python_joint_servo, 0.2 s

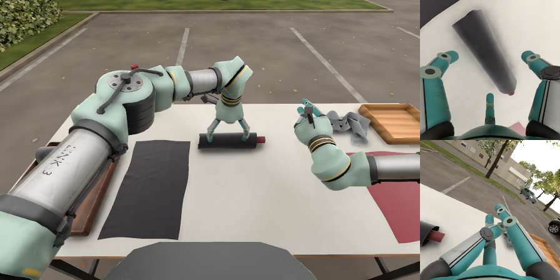R joints 90 55 -123 122 -3 -87 -125, 615 -285 1029, 100 1 0, 1 -100 0, 30, tips 0 34 129, 13 12 156, -15 8 156. L joints 93 -6 -104 51 -115 89 34, 632 -61 921, 20 1 -98, 98 4 20, 121, tips 0 69 147, 60 -34 147, -59 -34 147. Torso joints 360. Base. Head 0 45. Camera 108 -3 1397, 70 0 -71, 0 -100 0
right.servo_j([1.578, 0.967, -2.153, 2.123, -0.055, -1.514, -2.185])
right.gripper.move(0.030)
right.move_thumb(0.000, 0.034, 0.129)
right.move_index(0.013, 0.012, 0.156)
right.move_middle(-0.015, 0.008, 0.156)
left.servo_j([1.618, -0.105, -1.814, 0.887, -2.012, 1.555, 0.588])
left.gripper.move(0.121)
left.move_thumb(0.000, 0.069, 0.147)
left.move_index(0.060, -0.034, 0.147)
left.move_middle(-0.059, -0.034, 0.147)
torso.move(0.360)
base.move(0.000, 0.000, 0.000)
head.move(0.002, 0.784)

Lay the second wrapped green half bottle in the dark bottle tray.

right.servo_j([1.564, 0.980, -2.127, 2.123, -0.062, -1.496, -2.207])
right.move_index(0.013, 0.012, 0.155)
left.servo_j([1.614, -0.128, -1.815, 0.868, -2.017, 1.548, 0.592])
left.gripper.move(0.122)
left.move_index(0.060, -0.035, 0.147)
left.move_middle(-0.060, -0.034, 0.147)
torso.move(0.359)
head.move(0.003, 0.784)
